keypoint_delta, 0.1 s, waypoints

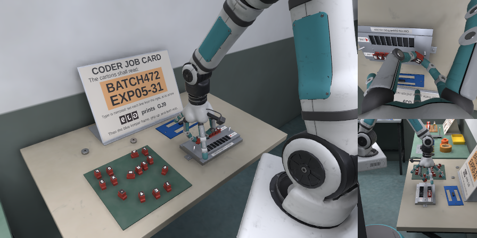R 102 530 703, 13 99 4, -97 12 20, 84, tips 0 -17 147, 112 -36 129, 9 13 148, -69 95 129, -112 -36 129. Camera 604, 3 55 84, 100 -6 0

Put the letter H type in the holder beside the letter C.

R517501535477503456536493550t500501500i500500500m499498499r500500500l500500500
